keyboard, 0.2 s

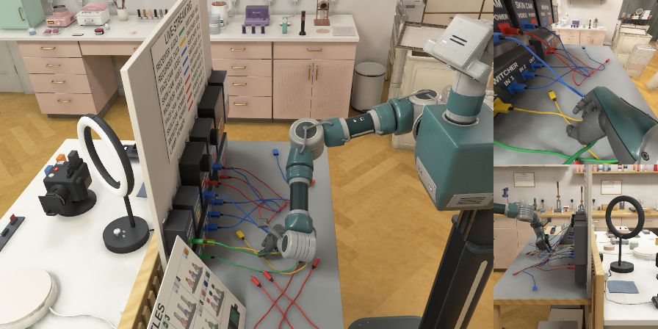R 18 937 886, -54 82 18, 31 -1 95, 13, tips 15 27 124, 15 67 125, 6 44 74, -10 40 66, -22 39 60. Base. Camera 972, -2 58 81, 100 3 0

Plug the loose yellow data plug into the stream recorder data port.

> a6 r12 w8 e6 x1
